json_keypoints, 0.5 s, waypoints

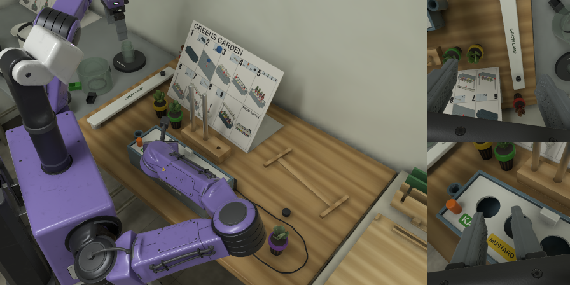R 346 128 153, 32 73 -60, 91 -41 -1, 31. L 352 470 359, 0 0 -100, 0 100 0, 94. Base. Camera 67 -749 1133, 31 61 -73, 89 -46 0
{"right": {"points": [307.5, 40.4, 224.8, 323.1, 138.7, 153.1, 369.8, 117.5, 152.5]}, "left": {"points": [351.7, 470.2, 479.1, 351.7, 527.1, 359.1, 351.7, 413.1, 359.2]}, "base": [0.0, 0.0, 0.000]}

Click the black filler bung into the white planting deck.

{"right": {"points": [356.8, -31.4, 230.0, 409.3, 52.8, 156.8, 446.3, 9.6, 155.7]}, "left": {"points": [351.5, 469.9, 479.2, 351.5, 526.9, 359.3, 351.5, 412.9, 359.2]}}
